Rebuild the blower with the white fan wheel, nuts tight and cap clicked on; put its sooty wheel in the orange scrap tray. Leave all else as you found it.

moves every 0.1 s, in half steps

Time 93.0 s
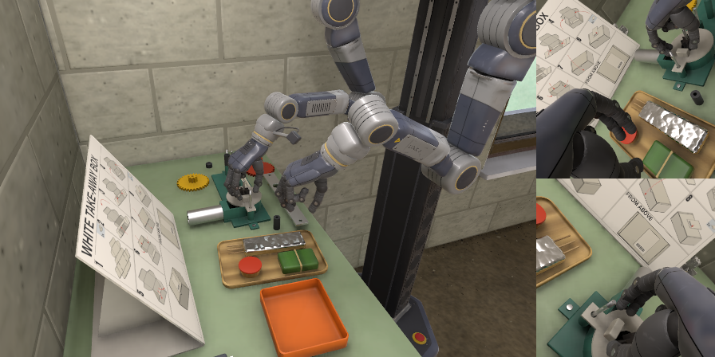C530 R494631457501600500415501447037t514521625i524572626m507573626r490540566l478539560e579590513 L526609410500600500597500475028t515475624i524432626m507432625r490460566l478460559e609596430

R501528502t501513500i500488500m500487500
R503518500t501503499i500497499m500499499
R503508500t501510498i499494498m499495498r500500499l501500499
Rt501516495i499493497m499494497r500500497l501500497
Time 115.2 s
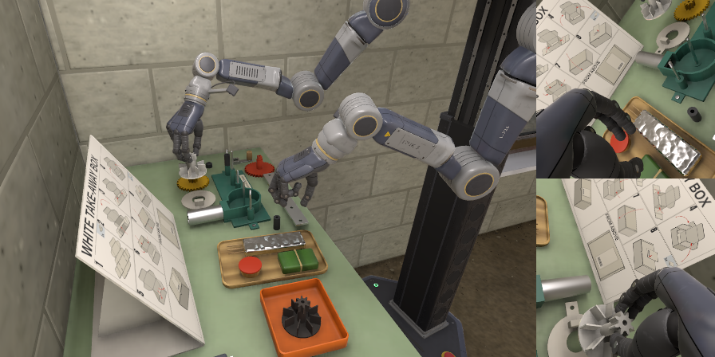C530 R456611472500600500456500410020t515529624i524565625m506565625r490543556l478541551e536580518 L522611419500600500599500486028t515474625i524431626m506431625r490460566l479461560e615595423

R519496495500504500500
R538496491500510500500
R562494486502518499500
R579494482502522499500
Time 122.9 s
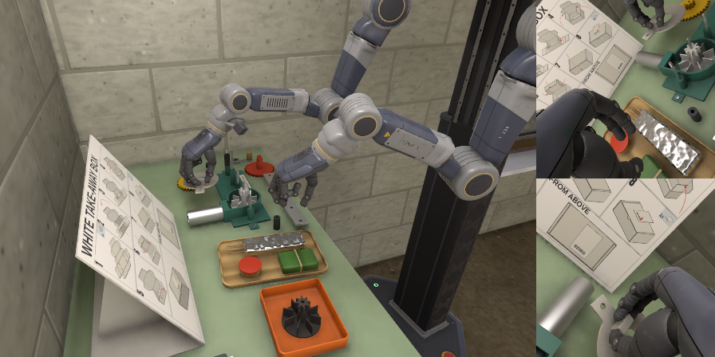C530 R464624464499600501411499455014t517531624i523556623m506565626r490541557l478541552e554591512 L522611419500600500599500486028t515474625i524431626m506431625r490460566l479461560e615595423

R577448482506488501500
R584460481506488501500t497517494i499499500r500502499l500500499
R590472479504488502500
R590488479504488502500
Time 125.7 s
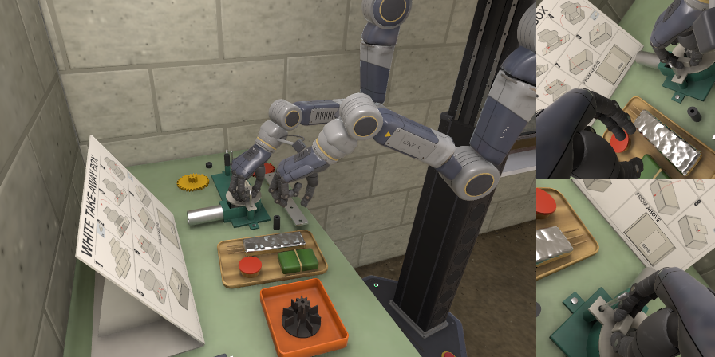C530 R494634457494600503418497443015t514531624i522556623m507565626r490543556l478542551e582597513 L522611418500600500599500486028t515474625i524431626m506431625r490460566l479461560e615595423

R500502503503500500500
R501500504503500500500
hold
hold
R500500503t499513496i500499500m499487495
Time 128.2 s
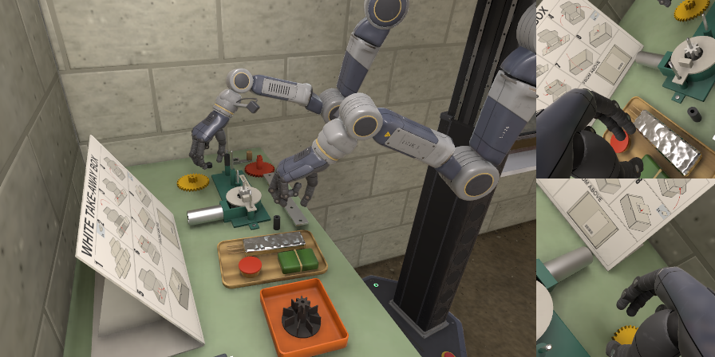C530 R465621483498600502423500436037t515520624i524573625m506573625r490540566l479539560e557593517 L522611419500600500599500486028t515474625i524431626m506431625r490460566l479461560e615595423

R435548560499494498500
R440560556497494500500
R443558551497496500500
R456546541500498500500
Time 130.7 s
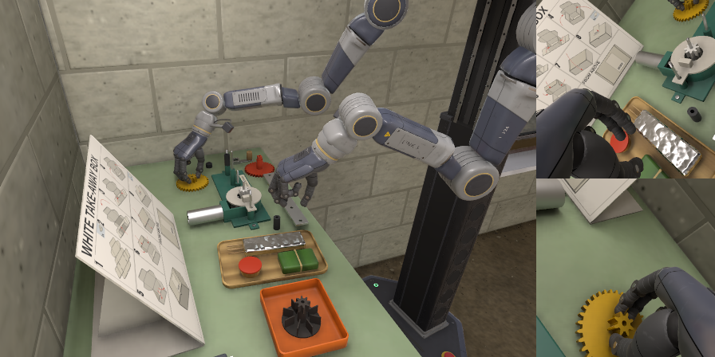C530 R449643497500600500426500432020t515529624i524564625m507564625r490540561l480539555e542585520 L522611419500600500599500486028t515474625i524431626m506431625r490460566l479461560e615595423

hold
R503496500r500501498l500501498
hold
hold
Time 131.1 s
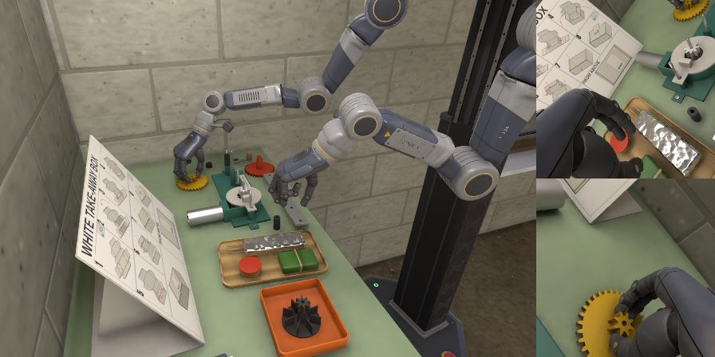C530 R449643497500600500426500432020t515529624i524564625m506564625r491541558l479540552e542585520 L522611419500600500599500486028t515474625i524431626m506431625r490460566l479461560e615595423

R502494499r499501499l500501499
R503488498
R511466494
R521444491r500501499l500501499
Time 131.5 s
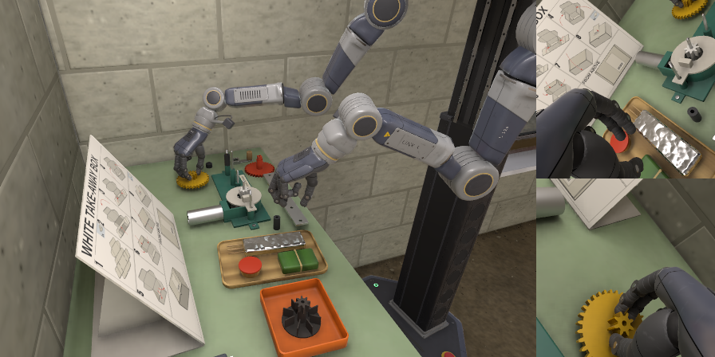C530 R450638496500600500426500432020t515529624i524564625m506564625r490542557l478541551e543585521 L522611419500600500599500486028t515474625i524431626m506431625r490460566l479461560e615595423

R532424486
R543414480
R547408476
R548410474
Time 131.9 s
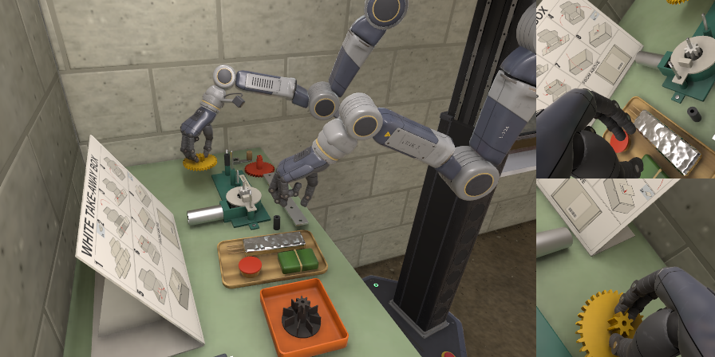C530 R458620492499600500426500432020t515529624i524564625m506564625r490542556l478542551e549589520 L522611419500600500599500486028t515474625i524431626m506431625r490460566l479461560e615595423

R554420472e517506502
R565434466
R578462461
R589490455
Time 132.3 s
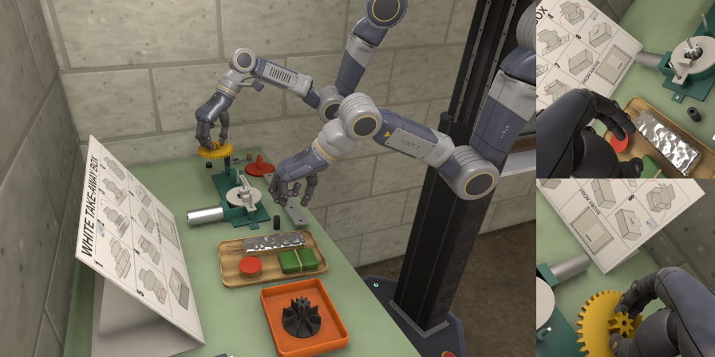C530 R473609485500600500426500432020t515529624i524564625m506564625r490542556l478542551e556591519 L522611419500600500599500486028t515474625i524431626m506431625r490460566l479461560e615595423

R587514456
R574530461
R547540476
R522540489
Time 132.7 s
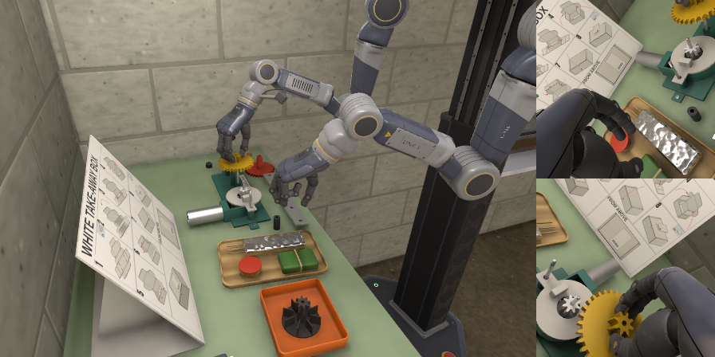C530 R486616478500600500426500432020t515529624i524564625m506564625r490542556l478542551e570596516 L523611418500600500599500486028t515474625i524431626m506431625r490460566l479461560e615595423

R508524497
hold
R501498502
hold
hold
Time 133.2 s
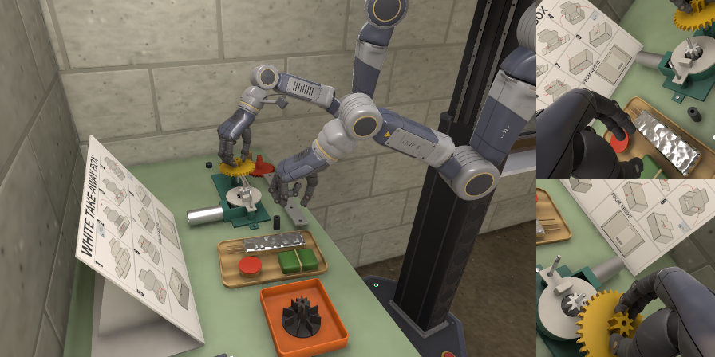C530 R486618478500600500426500432020t515529624i524564625m506564625r490542556l478542551e572596515 L522611418500600500599500486028t515474625i524431626m506431625r490460566l479461560e615595423

hold
R502504503
R502510506497502500500
R504516505t500513496r500501499
R503516500
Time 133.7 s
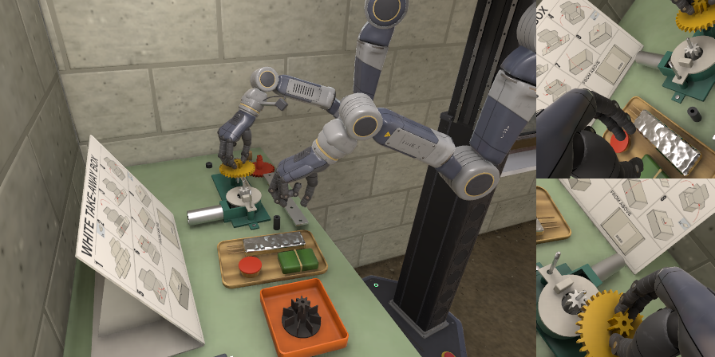C530 R486620479501600499426500433020t515529624i524564625m506564625r490542556l478542551e573596515 L522611419500600500599500486028t515474625i524431626m506431625r490460566l479461560e615595423

R502510499
hold
hold
hold
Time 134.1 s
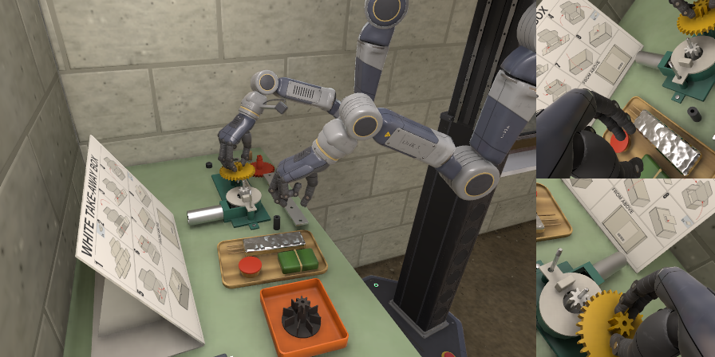C530 R486622478500600499426500433020t514529624i524564625m506565625r490543556l478542551e574596515 L522611418500600500599500486028t515474625i524431626m506431625r490460566l479461560e615595423

R503506500501502502500
R504514499
R504520499500502503500
R503522500
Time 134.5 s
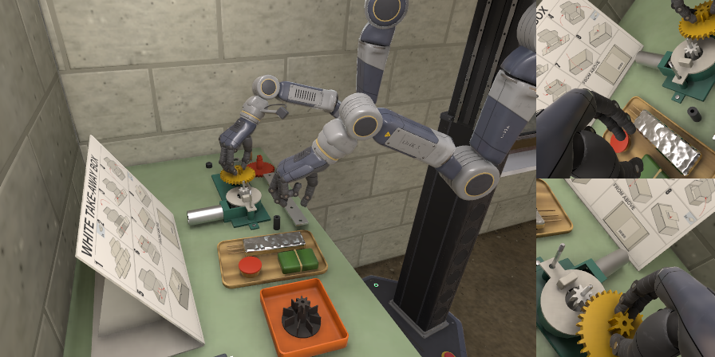C530 R486625478499600499425499434020t514529624i524564625m506565625r490543555l478542551e576597514 L522611418500600500599500486028t515474625i524431626m506431625r490460566l479461560e615595423

R503520500
R503518500
R501516502
R500514500t501510498i500495499m500495499
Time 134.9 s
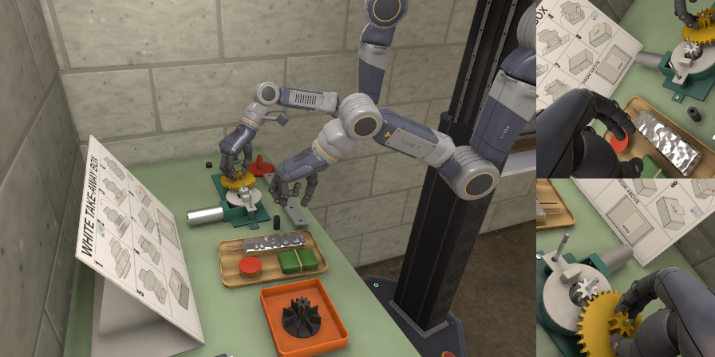C530 R486630479499600499425499434020t514529624i524564625m506565625r490543555l478542551e578597514 L522611418500600500599500486028t515474625i524431626m506431625r490460566l479461560e615595423

R502508499t500503500i500498500m500498500
Rt500499500i500501500m500501500
R503500500t500498500i500502500m500502500
Rt500497499i500504499m500503499
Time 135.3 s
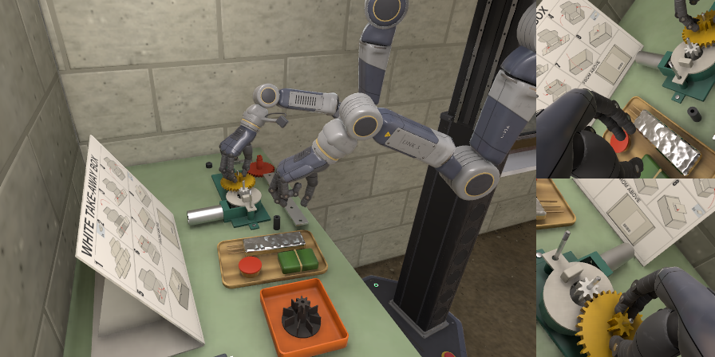C530 R486630479499600499425499434024t514526624i524566625m506566626r490543555l478542551e578597514 L522611418500600500599500486028t515474625i524431626m506431625r490460566l479461560e615595423

Rt500496500i500505500m500504500
Rt501495500i500506500m500506500r500498504l500499504
Rr500499503l500499503
Ri500503500r500498507l501498506
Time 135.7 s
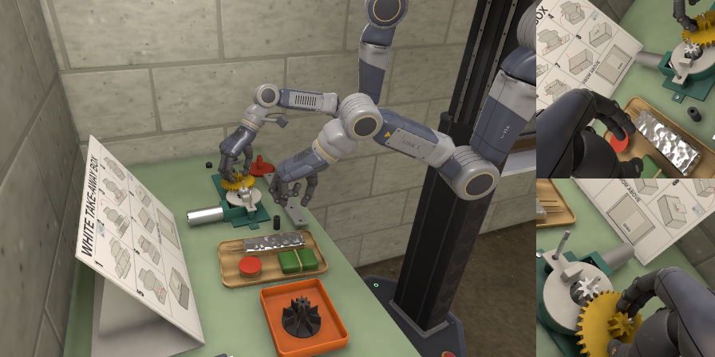C530 R486631479499600499425499434035t515522624i524572625m506572625r490542559l478541553e578597514 L522611418500600500599500486028t515474625i524431626m506431625r490460566l479461560e615595423

R502492499r500499504l500499503 L499506508
R503480500 L494522522500504500500
R503468500r500500502l500500502 L487542543500506500500
R502458499r500500502 L480558560500508500500
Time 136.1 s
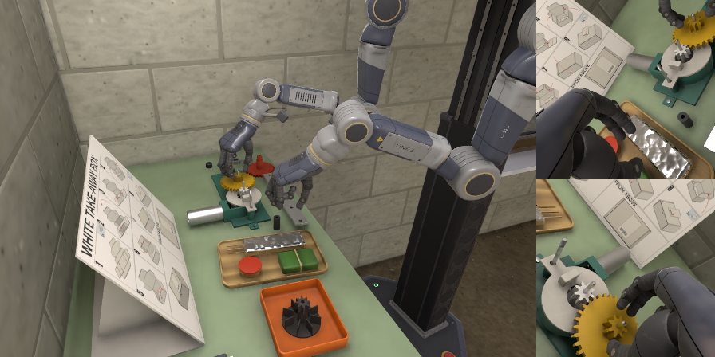C530 R486626478499600499425499434036t515521624i524573625m506573625r490541563l478540557e577597514 L520618425501600500599499483028t515474625i524431626m506431625r490460566l479461560e616595423

R506448511500504500500t500501500m500499500r500500504l501499503 L476566571498510501500
R512438529500508500500t501506500i500497500m500497499r500500502l501500501 L475570572500510503500
R519442551500512500500t500500501i499500500m500499500r500500502l501500502 L479562564501508502500
R526456571502518499500t500505499i500497499m500497499r500500499l501500500 L485546547501506502500
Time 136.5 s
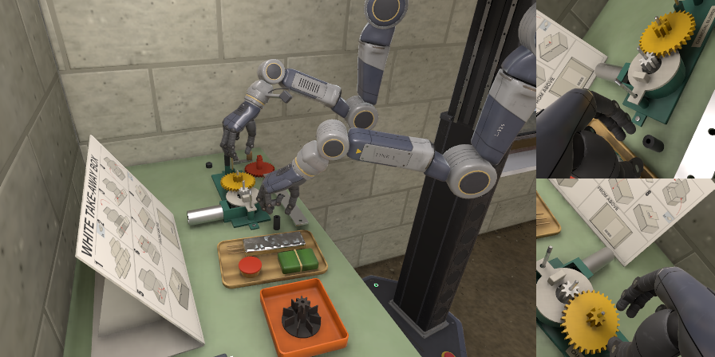C530 R489614487498600499420498440032t515524624i523571625m506571625r490541566l479539559e576597514 L514632439501600500597499476028t515474625i524431626m506431625r490460566l479461560e615595424

R531478584500520497500t500500501i500498500m500498500r500500501l500500501 L492526529
R532498589500522497500t500504499i500498500r499500500 L498510511
R531520584502520499500t501508498i500497500m500497499r500500498l500500498 L501500502
R529544574502518499500t500501499i500501500m500500501r500499500l500499500 L502498499500500500500
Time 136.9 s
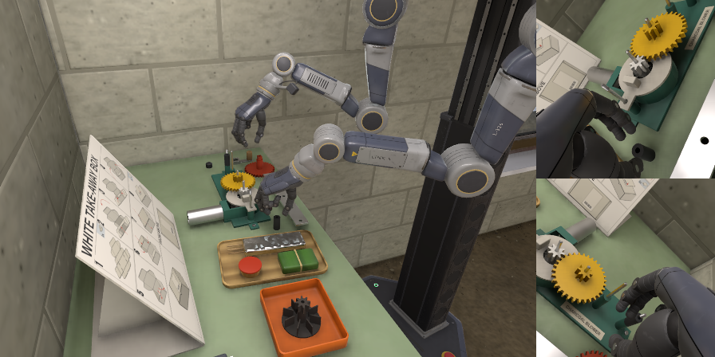C530 R495614503500600499413499451026t515528624i524569625m506569625r490541566l479539559e584597511 L514634442500600500597500476028t515474625i524431626m506431625r490460566l479461560e615595425

R525558566502516499500t500497501i500500501r500500501l500500501
R523562563500516500500m500501501l500500501
R520552553501514502500i500499500
R516538538503510500500
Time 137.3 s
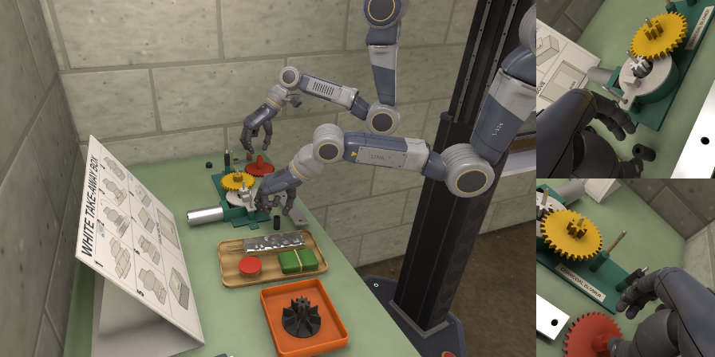C530 R500628517500600500407500463029t515525624i524569626m506569625r490540566l478539560e592596507 L513634442500600500597500476028t515474625i524431626m506431625r490460566l479461560e614595425

R511522522502506499500
R504508509
hold
hold
hold
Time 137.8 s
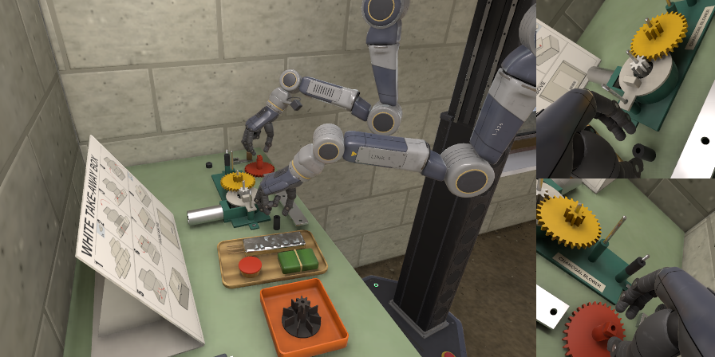C530 R500630520500600500407500464029t515525625i524568625m506569625r490540566l478539560e593596506 L513634442500600500597500476028t515474625i524431626m506431625r490460566l479461560e614595425

R502514499 L504508499
R502530499 L504518499
R503538498 L503526498
R503540498t500505500i500497500m500495500 L502526499t500495500i500506500m500504500
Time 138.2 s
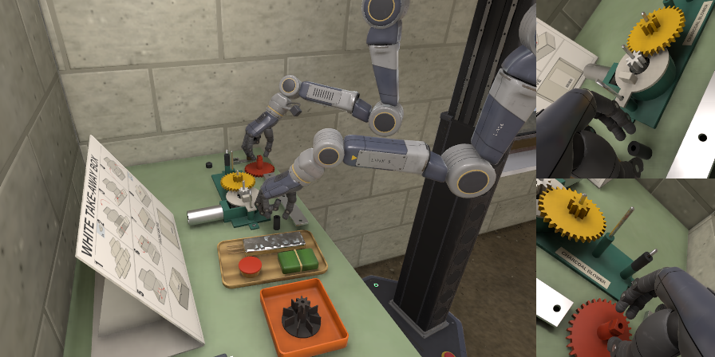C530 R500635519500600500407500464029t515525625i524568625m506569625r490540566l478539560e594596505 L514638442500600500597500475028t515474625i524431626m506431625r490460566l479461560e615595425

R502532499t500506500i500490500m500490500 L503522500t500494500m500511500
R503518500m500495500 L503516500t500494500i500507500m500507500
R503506500t500505500i500495500m500494500 Lt500495500i500507500m500506500
Rt500505500 Li500503500m500501500
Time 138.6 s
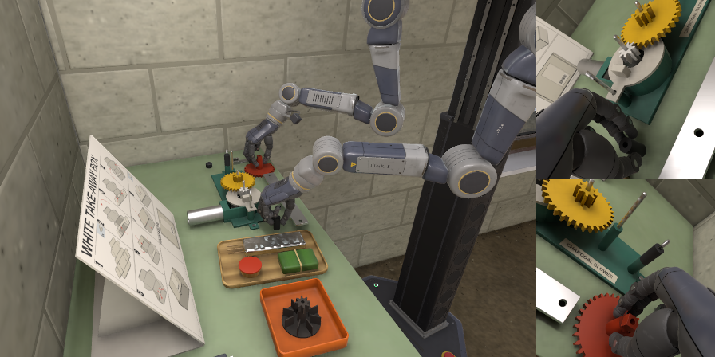C530 R500640519500600500407500464016t515530625i524560625m506562626r490540566l478539560e595596505 L514642442500600500597500475014t515468625i524439626m506440626r490460566l479461560e615595424

Rt500504499i500498500m500497499r500500499 Lt500494498i500504498m500504498l500500499
Rt500509497i499495499m500496498r500500497l500500498 Lt501489496i499505497m500506497r500500497l500500497
Rt500507497l501500497 Lt501486495i499507497m499508497l501500497
Rt500509497i499496498m500496498r500500497
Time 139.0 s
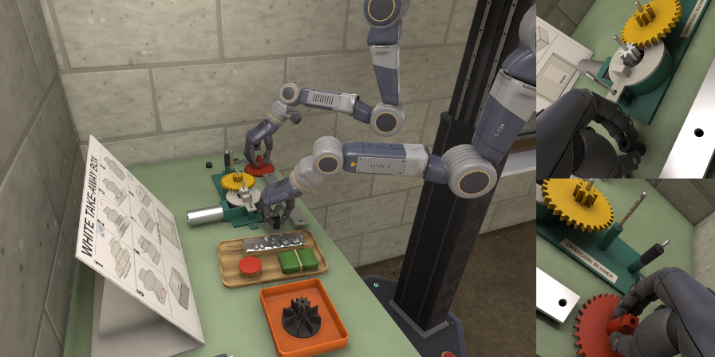C530 R500640519500600500407500464014t515531624i524560626m506560626r490540564l478539558e595596505 L514642442500600500597500475009t515465624i524441625m506442625r490460564l479461557e616595424

R502496499i499496498m500495498r500500497l501501497 Lr500500497l501499498
R502478499t501511497i499495498m500494498r500500497 L502490499l501500498
R500454497r500500497l501501498 L502482499r500500497l500500498
R493430488t501511497r500500497l500500498 L502472499r500500497l500500498
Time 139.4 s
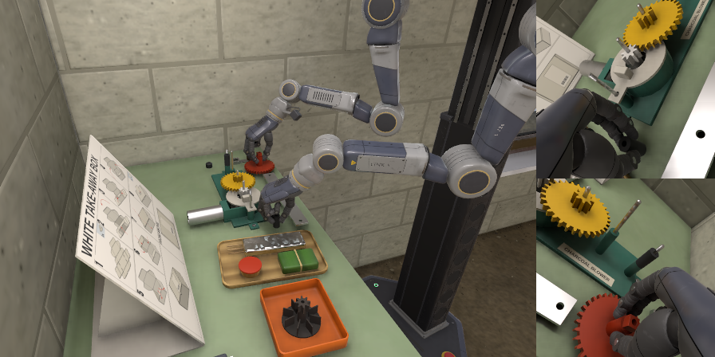C530 R500636519500600500407500464013t515531624i523559625m507560626r490540561l479540555e595596505 L514640442500600500597500476008t515465624i524441625m506442625r491460561l479461555e615595424

R482416473t501512497m499493497l500500498 L503462500
R475410461t501513496i499494498r500501497l500500498 L497442502r499499497l500499498
R470410455t501514496m499492496l500501498 L491426504
R467414450500502500500 L479418509
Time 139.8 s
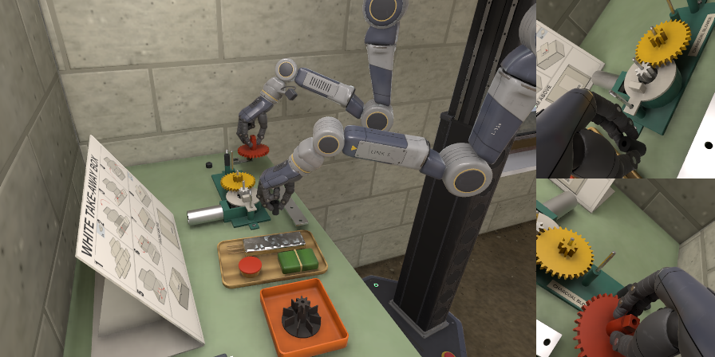C530 R495617512500600500407500464012t515532624i523559625m506560625r490541558l479540552e587597510 L513628442500600500597500476008t515465624i524441625m506442625r490459558l479460552e613594425

R464422447r500501499 L467422515r500499499l500499499
R456452436r500501499l500501499e433496528 L448440524e433472528
R450482428e441494522 L438464527e432468529
R458500439498502501500e457494513 L445484524r500499499l500499499
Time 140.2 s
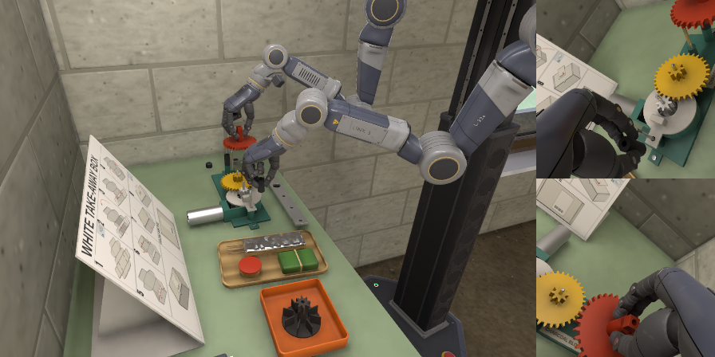C530 R485607498501600501406501465012t515532624i523558625m506560625r490542557l478542551e573596516 L502616447500600500597500475008t515465624i524441625m506442625r490458557l478459552e599589430

R473502455498502501500m500493497r499501499 L462494516
R490500477 L483498508
hold
R504498499
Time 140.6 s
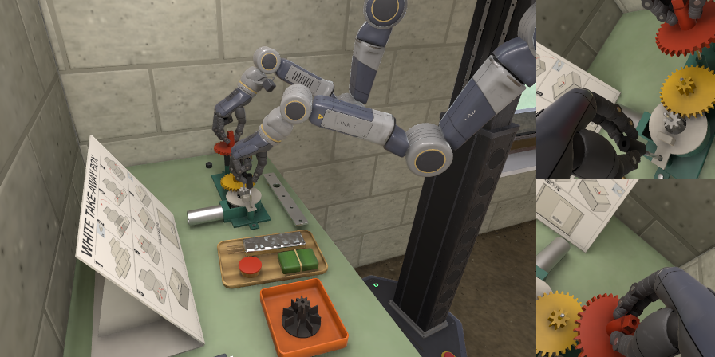C530 R481607492500600500406500466012t515532624i523558625m506560625r490543556l478542551e569596516 L496615449500600500597500476008t515465624i524441625m506442625r490458556l478458551e595586432

hold
hold
hold
R502500499
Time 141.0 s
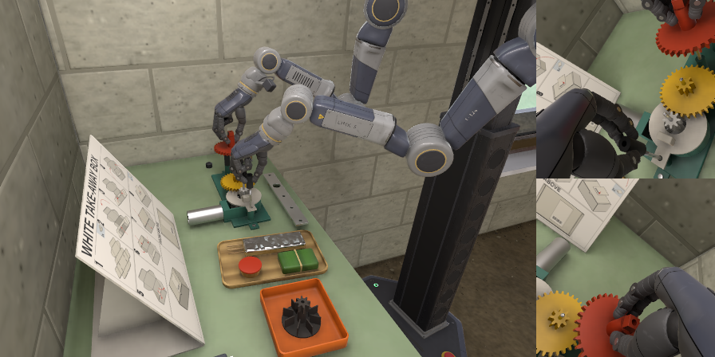C530 R481608492500600500406500466012t515532624i523558625m506560625r490543556l478542551e569596516 L496615449500600500597500476008t515465624i524441625m506442625r490458556l478458551e595586432

R503500500
hold
hold
hold
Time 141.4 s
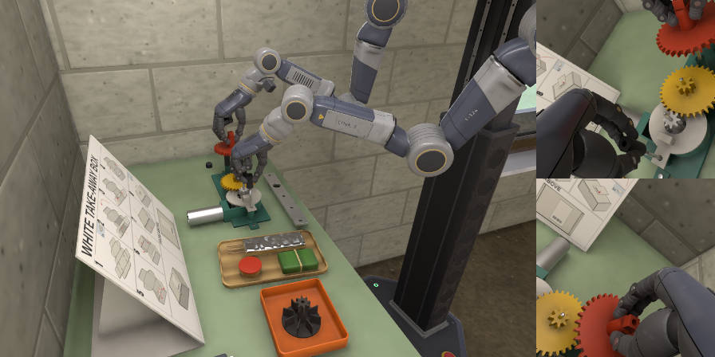C530 R481608492500600500406500466012t515532624i523558625m506560625r490543556l478542551e570596516 L496615449500600500597500476008t515465624i524441625m506442625r490458556l478458551e595586432

R502498499500504500500 L504504499495500504500
R503500498501508502500 L507508500492500506500
R503500498504510502500 L506514501
R505500496503510500500 L504516499
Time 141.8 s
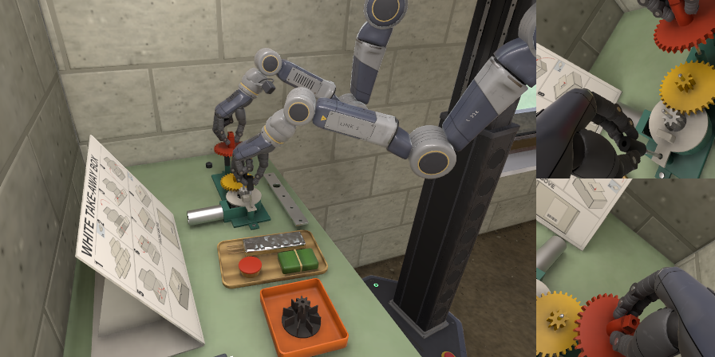C530 R481608492500600501404500471012t515532624i523558625m506560625r490543556l478542551e570596516 L497617449498600497597502475008t515465624i524441625m506442625r490458556l478458551e597587432

R503508498501506502500 L502510499
R502514499 L502504499
R503510500500502500500
hold
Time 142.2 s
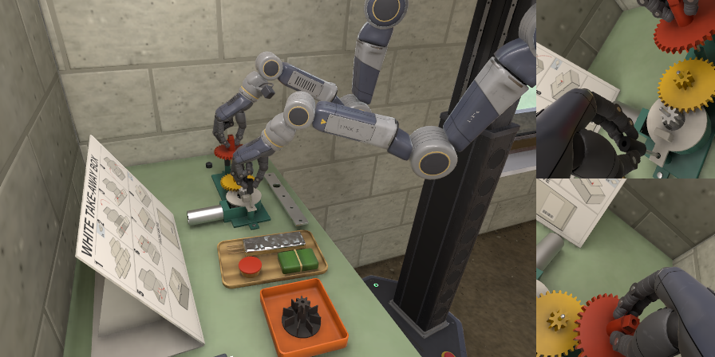C530 R481611492499600502403500474012t515532624i523558625m506560625r490543556l478542551e572596515 L497619449497600497597502475008t515465624i524441625m506442625r490458556l478458551e597588431

hold
hold
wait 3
Lt500488496r500499500
R503496498
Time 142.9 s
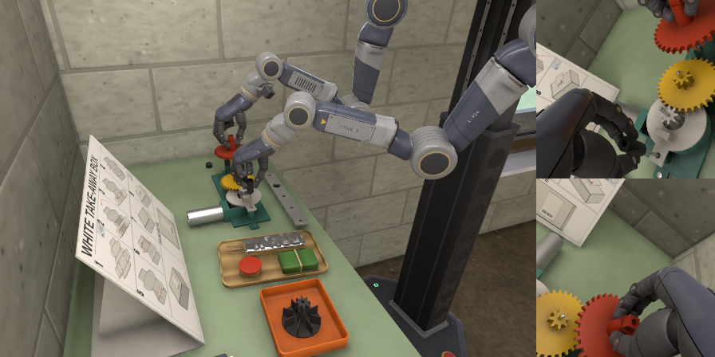C530 R481611492500600501403500474012t515532624i523558625m506560625r490543556l478542551e572596515 L497619449498600497597502475008t515465624i524441625m506442625r490457556l478458551e597588431

hold
hold
R503516500 L503516500
R503534500 L503534500
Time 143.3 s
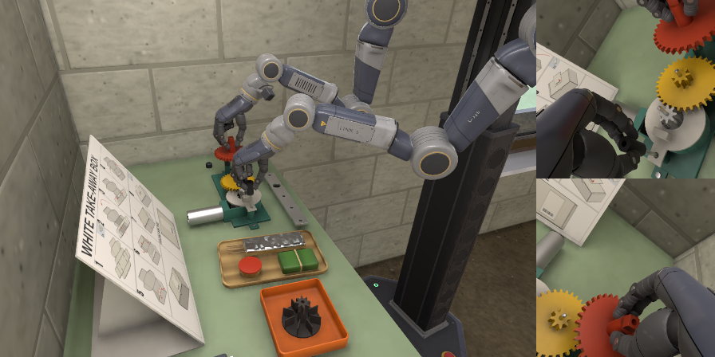C530 R481613492500600501403500474012t515532624i523558625m506560625r490543556l478542551e573596515 L497621449498600497597501475008t515465624i524441625m506442625r490457556l478458551e597588431

R503544500497500500500 L504544499
R503542500 L503544498
R504534499 L502534499
R503522498 L502522499t500491498i499505499m500505498
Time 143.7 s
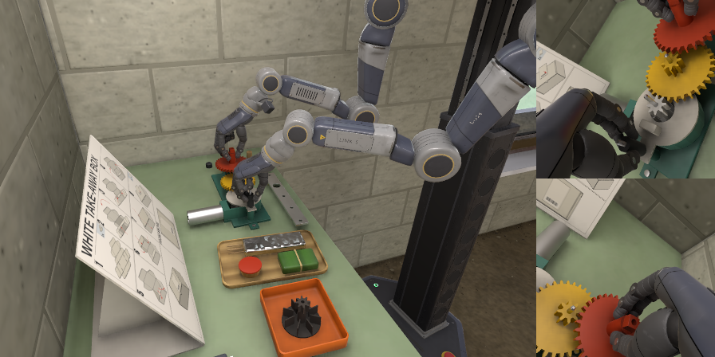C530 R481622492500600500403500474012t515532624i523558625m506560625r490543556l478542551e577597514 L497630449498600497597501475008t515465624i524441625m506442625r490457556l478458551e599589431

R502516499 L503512498t500497499i499502499m500502499
R502514499t500510497i500496499m500494497 Lt500501500i500499500m500499500
R504508499t500503499i500499500m500498499 L503500500t500502500i500497500m500498500
R504504499t500499500i500501500m500501500 Lt500503500i500496500m500496500
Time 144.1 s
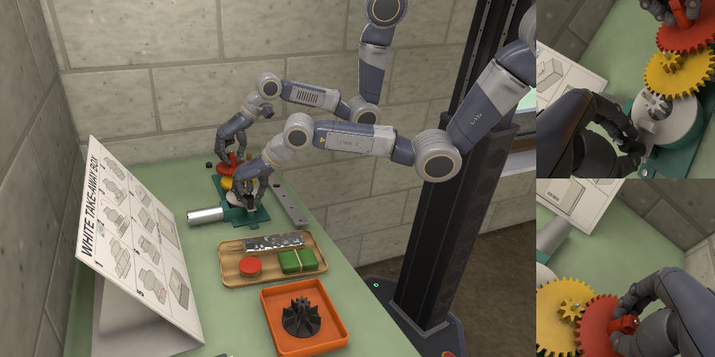C530 R481624492500600500403500474014t515531624i524559625m506561625r490543556l478542551e578597514 L497631449498600497597502475013t515467624i524439625m506441625r490457556l478458551e599589430

R502500499t500498500i499502500m500502500 Lt500504500i500496500m500496500
Rt500497500i500503500m500503500 Lt500506500i500494500m500492500r500502503l501502502
Rt500496500i500505500m500504500 Lr500503504l500501503
Rt500494500i500507500m500506500r500500503l500498504 Lt500504500i500496500r500502506l500501504
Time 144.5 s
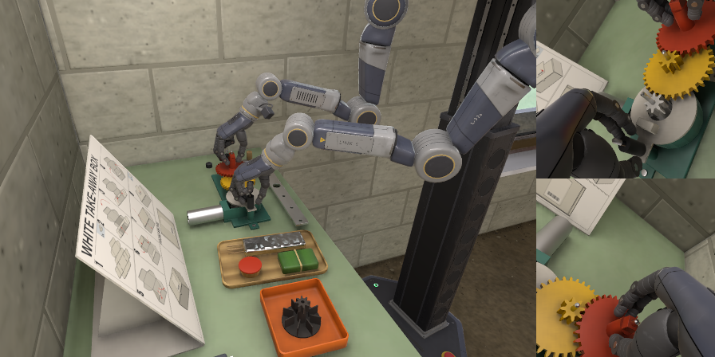C530 R481625492500600500403500474021t515527624i524563625m506565625r490543556l478542551e578597514 L497631449498600497597502475025t515473624i524433625m506433625r490459559l478459553e599589430

Rt500497500i500506500r500499504l500499503 Lm501498500l500501503
Ri500504500r500498507l501498506 Lr500500503l501503504
R503496500i500502500r500499504l501500503 L502496499r500500502l501502503
R503482500r500501504l500500503 L502482499r500500502l501501503
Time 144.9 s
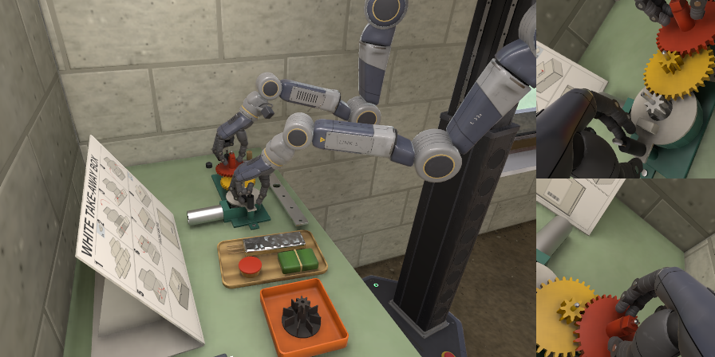C530 R481624492500600500403500474028t515525624i523568625m506568625r490541562l478540557e578597514 L497631449498600497597501475028t515474624i524432625m507432625r490460563l479462557e599589430

R503466500r500500502l500500502 L503464498r500500502
R503452498r500500502 L503450500r500500502
R507446500500498500500t500495500i500505500m500505500 L507444500500498500500t501505500i500495500m500495500l500499501
R534456512500496500500t500491500i500509500m500509500r500500501l501500501 L528454497500488500500t501509500i500491500m500491500
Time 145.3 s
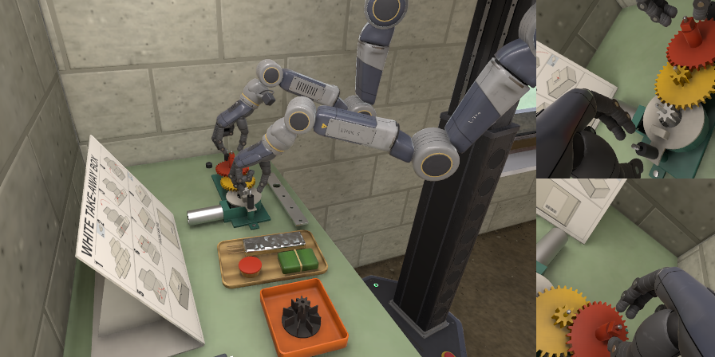C530 R482614492500600500404500473033t515523624i523571625m506571625r490541564l478540558e575597514 L498620449497600497597502477032t515477624i524429625m507429625r490460565l479461559e598588431

R565472523500496500500r500499501 L550470492502476499500
R586494530500494500500 L567486492503468500500t500505500
R591516531500494500500r500499501l500499501 L573502490503464500500
R578550526500494500500 L574532489503462498500
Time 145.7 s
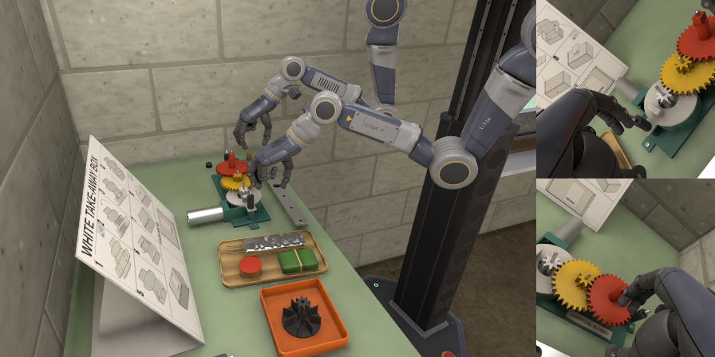C530 R499615499499600500405499469046t515516624i523577625m506577625r490540566l478539559e591597510 L512619447498600498600502502045t515483624i524423625m507423625r490460566l479461559e609593430

R561576521 L570558489503462498500
R544590514500496497500 L567574489502464499500
R533588510 L564576491502468499500
R522572509 L551560494502474499500
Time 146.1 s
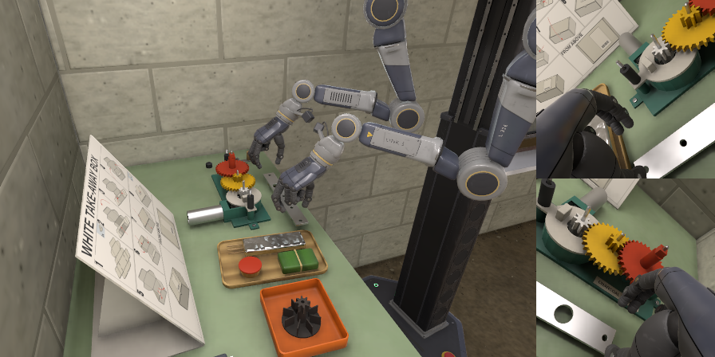C530 R508634502500600500406500467046t515516624i523577625m506577625r490540566l478539560e607593504 L526634445499600499596501527046t515483624i524423625m507423625r490460566l479461559e623596424

R515550506 L538542496502482499500
R508524501 L519522498502490499500
hold
hold
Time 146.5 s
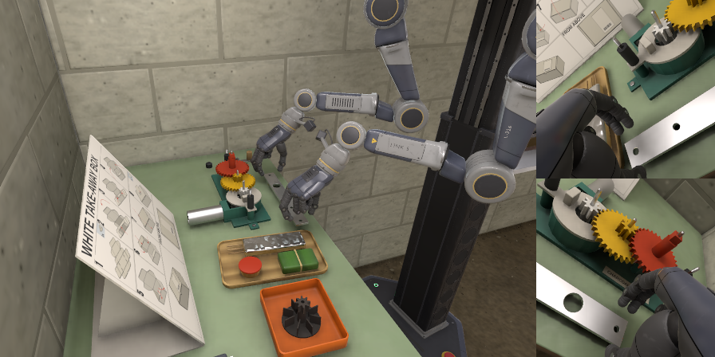C530 R509639502500600500406500467046t515516624i523577625m506577625r490540566l478539560e609592503 L529639445500600500594500533046t515483624i524423625m507423625r490460566l479461559e626597422

L503498500
R501500502 L503500500
R500512500 L503512500
R499524498t500505500i500497500m500496500e497500492 L503524500t500496500i500504500m500504500
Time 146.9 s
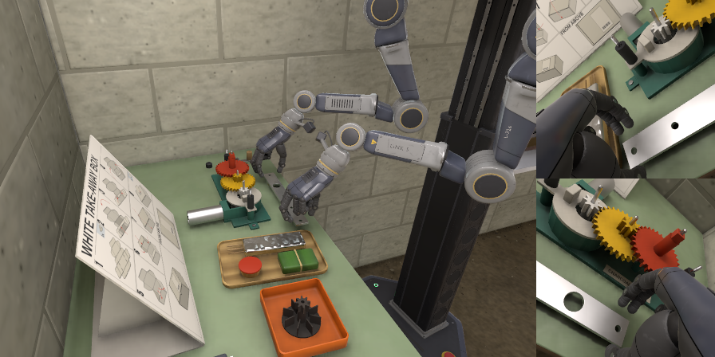C530 R509641502500600500406500467046t515516624i523577625m506577625r490540566l478539560e609592503 L529640445500600500594500533046t515483624i524423625m507423625r490460566l479461559e626597422

R500524500t500511500i500490500m500489500 L503526500t500493500i500508500m500507500
R501516502t500505500i500498500m500498499l501500499 L500518500t500494500i499502500m500502500
R503506500i500499500m500498500l501500500 L500508500t500498500i500502500m500502500
R502502499t500501500i500499500m500498500 Lt500497500i500504500m500505500
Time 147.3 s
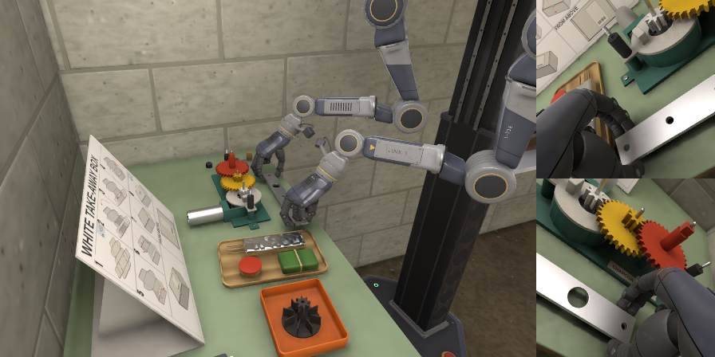C530 R509644502500600500406500467036t515522624i523573625m506573625r490540566l479539559e609592502 L529644445500600500594500533036t515478624i524427625m507427625r490460566l479461559e626597422

Rt501508498i500494499m500493499r500500498l500501499 L503498500t500497500i500504500m500505500
Rt501515497i499492499m500491498r500500497l500500497 Lt500501500i500504500m500505500
Rt501517496i499492499m500491497l501500497 Lt500495499i499501500m500501499
R503498500t501517496r500500497l501501497 Lt501488497i499503499m499504498r500500498l500500498
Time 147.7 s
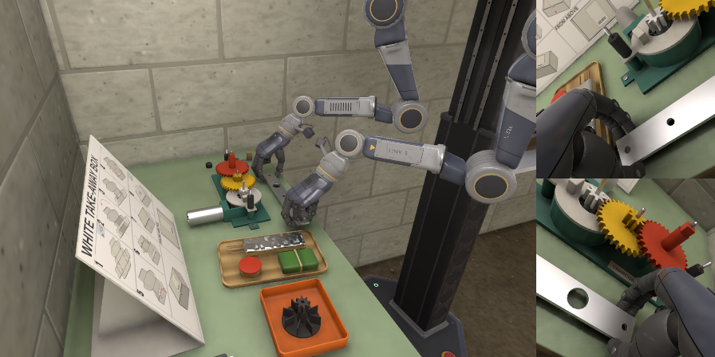C530 R509644502500600500406500467031t515524624i523570625m507570625r490540563l479539557e608592502 L529644445500600500594500533033t515479624i524430625m507430625r490460566l479461559e627597422

Ri499492498m499490497r500500497l501501497 Lt501480495i499506498m499506497r500500497
Lt501483496l501500497
Rr500500497l500500498 Li499508498m500508497r500500497
R503490500 L503490500r500500497l501499498
